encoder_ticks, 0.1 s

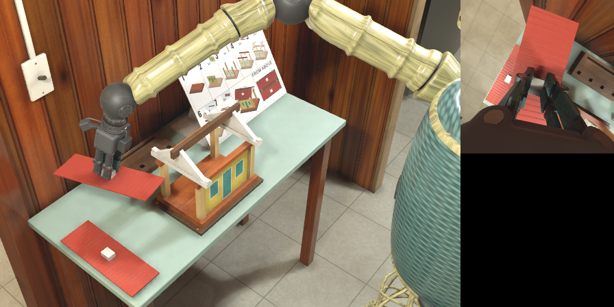R joints 113 2 50 69 119 54 57, 924 133 224, 25 8 -97, -2 -100 -9, 23. Torso joints 666. Camera 168 1061 1302, 30 -68 -67, -92 -40 0
3338,2072,2618,2835,3402,2662,2695,23,666

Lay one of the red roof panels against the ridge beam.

3350,2104,2675,2835,3431,2697,2596,0,666
